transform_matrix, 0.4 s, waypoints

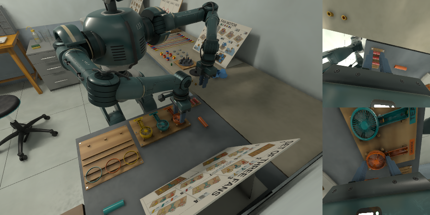R 406 45 43, 0 1 -100, -95 32 0, 54. L 361 284 91, 0 -1 -100, 97 -25 0, 19. Base. Camera 730 -356 592, -54 48 -69, 67 74 -2
right matrix: -0.317 -0.949 0.000 0.406 -0.948 0.317 0.011 0.045 -0.010 0.003 -1.000 0.043; gripper: 0.054
left matrix: 0.254 0.967 -0.004 0.361 0.967 -0.254 -0.009 0.284 -0.010 -0.002 -1.000 0.091; gripper: 0.019
base: 0.000 0.000 0.000

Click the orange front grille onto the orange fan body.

right matrix: -0.317 -0.949 0.002 0.406 -0.948 0.317 0.011 0.045 -0.011 0.002 -1.000 0.041; gripper: 0.048
